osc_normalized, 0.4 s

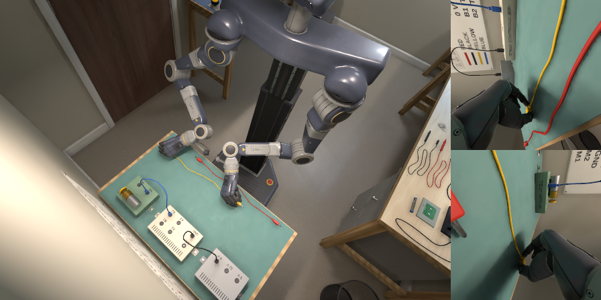R 352 -321 815, -3 -75 -66, 100 -5 0, 7, tips 15 30 124, 15 60 126, 6 43 74, -10 40 66, -21 39 59. L 370 104 814, 5 74 -67, -100 7 0, 5, tips 15 -33 125, 15 -63 125, 7 -43 74, -10 -41 66, -22 -39 60. Base. Camera 704 167 1819, -45 -22 -87, -56 82 8

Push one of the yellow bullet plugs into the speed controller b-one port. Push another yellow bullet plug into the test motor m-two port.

[-0.004, 0.001, 0.000, 0.000, 0.000, 0.000, 1.00, 0.003, -0.006, 0.001, 0.006, -0.035, -0.003, 0.000, 0.000, 0.000, 0.000, 0.000, 0.000, 0.000, 0.000, 0.000, 0.000, 0.000, 0.000, 0.000, 0.000, 0.000, 0.99, 0.003, -0.005, 0.000, 0.007, 0.033, 0.003, 0.000, 0.000, 0.000, 0.000, 0.000, 0.000, 0.000, 0.000, 0.000, 0.000, 0.000, 0.000]
